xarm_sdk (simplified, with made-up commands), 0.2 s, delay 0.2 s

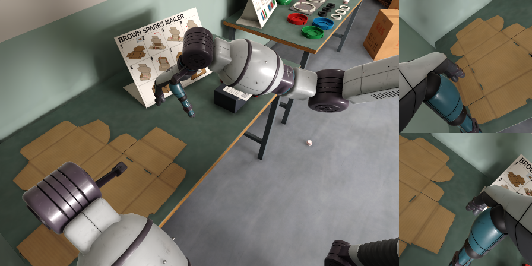R 768 -8 944, -13 -1 -99, 99 0 -13, 119, tips 21 -14 152, 30 130 154, 6 130 155. L 672 421 943, -12 -1 -99, -99 0 12, 119, tips 21 14 152, 30 -130 154, 6 -130 154. Base. Camera 296 481 1540, 41 -54 -74, -80 -60 0
right.set_servo_cartesian([768.1, -7.8, 943.7, -172.5, 0.4, 90.0])
right.set_gripper_position(850)
right.move_thumb(21.3, -13.6, 151.9)
right.move_index(29.9, 129.6, 153.6)
right.move_middle(5.8, 130.2, 154.5)
left.set_servo_cartesian([672.2, 420.9, 943.4, 172.9, -0.4, -89.8])
left.set_gripper_position(850)
left.move_thumb(21.4, 13.6, 151.9)
left.move_index(30.0, -129.6, 153.6)
left.move_middle(5.8, -130.1, 154.5)
base.move(0.0, 0.0, 0.0)

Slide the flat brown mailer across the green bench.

right.set_servo_cartesian([802.7, 33.3, 904.0, -170.1, 0.1, 90.0])
right.move_thumb(21.2, -13.5, 151.9)
left.set_servo_cartesian([753.2, 462.6, 909.1, 170.5, -0.4, -89.4])
left.move_thumb(21.4, 13.5, 151.9)
base.move(-0.1, -0.2, 0.0)
